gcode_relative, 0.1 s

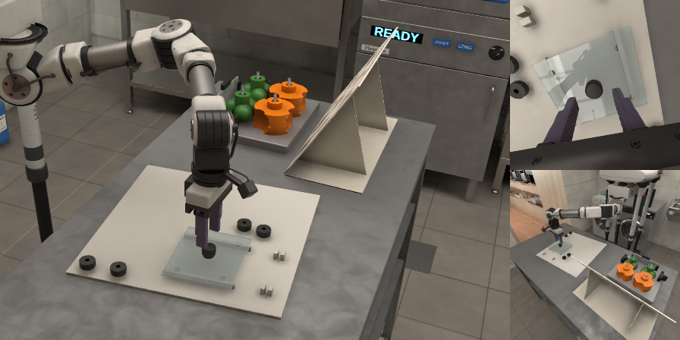R 780 -183 960, -1 -1 -100, -1 -100 1, 48. Base. Camera 1216 -1181 1760, -28 81 -52, 93 36 5

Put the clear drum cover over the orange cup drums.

G91 G1 X0.5 Y-0.3 Z-7.7 A0.3 B0.0 C0.0 S48.2
